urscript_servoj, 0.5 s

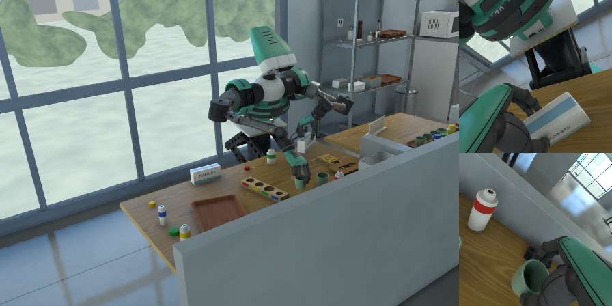R joints 112 55 -110 87 66 -45 46, 677 -294 84, 8 0 -100, 100 -1 8, 46, tips 15 15 124, 24 76 125, 6 76 125, -10 40 60, -21 40 54. L joints 77 30 -63 107 109 -102 -77, 360 32 111, 0 -1 -100, 91 41 0, 38, tips 15 -20 124, 24 -73 125, 6 -73 125, -10 -40 58, -21 -40 52. Torso joints 160. Base. Camera 1889 -1398 913, -78 48 -39, 54 84 -6
servoj([1.9572, 0.9647, -1.9118, 1.5252, 1.1521, -0.7814, 0.8095]) # right
rq_move(134) # right
set_thumb([0.015, 0.015, 0.124]) # right
set_index([0.024, 0.076, 0.125]) # right
set_middle([0.006, 0.076, 0.125]) # right
set_ring([-0.010, 0.040, 0.060]) # right
set_little([-0.021, 0.040, 0.054]) # right
servoj([1.3494, 0.5272, -1.1009, 1.8737, 1.9101, -1.7858, -1.3406]) # left
rq_move(155) # left
set_thumb([0.015, -0.020, 0.124]) # left
set_index([0.024, -0.073, 0.125]) # left
set_middle([0.006, -0.073, 0.125]) # left
set_ring([-0.010, -0.040, 0.058]) # left
set_little([-0.021, -0.040, 0.052]) # left
set_torso([0.160])
set_base([0.000, 0.000, 0.0000])

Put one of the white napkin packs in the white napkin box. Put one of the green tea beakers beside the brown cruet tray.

servoj([1.9658, 1.1872, -1.9170, 1.4915, 1.3015, -0.7158, 0.5217]) # right
rq_move(173) # right
set_thumb([0.016, 0.030, 0.122]) # right
set_index([0.023, 0.069, 0.124]) # right
set_middle([0.006, 0.069, 0.123]) # right
set_ring([-0.010, 0.042, 0.056]) # right
set_little([-0.022, 0.042, 0.051]) # right
servoj([1.3423, 0.6082, -1.0234, 1.7776, 1.9010, -1.6646, -1.2122]) # left
rq_move(195) # left
set_thumb([0.016, -0.034, 0.121]) # left
set_index([0.023, -0.066, 0.124]) # left
set_middle([0.006, -0.066, 0.123]) # left
set_ring([-0.010, -0.043, 0.056]) # left
set_little([-0.022, -0.042, 0.051]) # left
set_torso([0.163])
set_base([0.000, 0.000, 0.0001])
